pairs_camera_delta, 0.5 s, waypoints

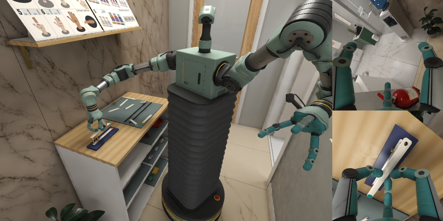R -426 126 1087, 11 88 45, -92 -8 38, 16, tips 0 -20 133, 13 8 132, -11 7 132. L 355 97 498, -78 60 -19, -37 -19 91, 142, tips 0 82 147, 71 -41 147, -71 -41 147. Base. Camera 732, -1 -86 -51

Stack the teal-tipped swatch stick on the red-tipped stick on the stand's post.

R: position x=+0 y=+8 z=+4 rotation rx=-0.1 ry=+0.0 rz=+0.0 grip=-4 thumb thumb_x=+0 thumb_y=+4 thumb_z=-2 index index_x=+0 index_y=-2 index_z=+0 middle middle_x=-1 middle_y=-4 middle_z=-1 | L: position x=+0 y=-1 z=+0 | base forward=+0 left=+0 turn_left=+0.1
